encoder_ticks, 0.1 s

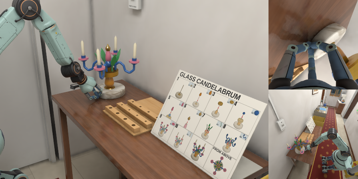R joints 12 30 117 -36 -23 23, 558 -80 25, 66 6 -75, 74 6 67, 3, tips 0 -13 147, 7 -4 141, -7 -4 141. Torso joints 175. Base. Camera -361 -1297 669, 65 66 -38, 71 -70 -1
2188,2394,3375,1638,1792,2305,3,0,-13,147,7,-4,141,-7,-4,141,175,0,0,2048

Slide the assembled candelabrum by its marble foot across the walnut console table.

2180,2412,3336,1628,1806,2323,2,0,-10,145,6,7,144,-5,7,144,175,0,0,2048
